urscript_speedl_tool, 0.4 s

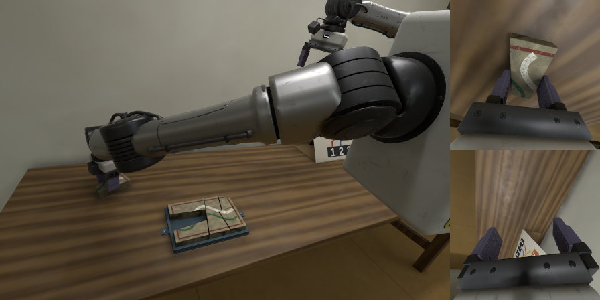R 304 69 753, -15 99 -1, -75 -11 65, 94. L -355 499 622, 0 100 0, 80 0 -60, 51. Base. Camera 536, 5 47 88, 99 -10 0

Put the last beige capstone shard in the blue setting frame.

speedl(in_tool([0.000, 0.000, 0.000, 0.00, 0.00, 0.00]), a=5) # right
rq_move(0) # right
speedl(in_tool([0.003, 0.018, -0.038, 0.02, 0.01, -0.15]), a=5) # left
rq_move(145) # left
set_base([0.000, 0.000, 0.000])
